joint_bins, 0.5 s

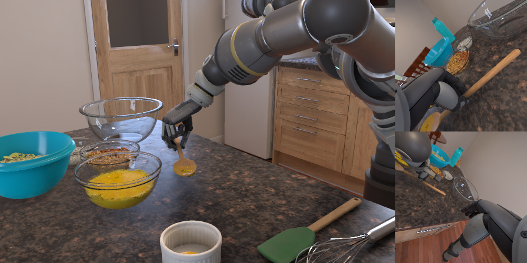R joints 138 16 -85 125 -98 98 -72, 478 51 204, 0 0 -100, 100 0 0, 81, tips 13 -10 103, 18 89 104, 3 90 105, -11 90 102, -24 88 86. L joints -31 126 42 118 61 -60 88, 635 265 62, 0 2 -100, -96 -29 0, 5, tips 13 -29 104, 20 -46 105, 5 -46 105, -8 -33 50, -17 -32 46. Torso joints 180. Camera 479 1073 355, 13 -94 -30, -99 -13 -2

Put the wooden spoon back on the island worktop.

127 128 128 128 128 128 128 255 128 128 128 128 128 128 128 128 128 128 128 128 128 128 128 97 159 141 123 112 127 163 0 128 128 128 128 128 128 128 128 128 128 128 128 128 128 128 128
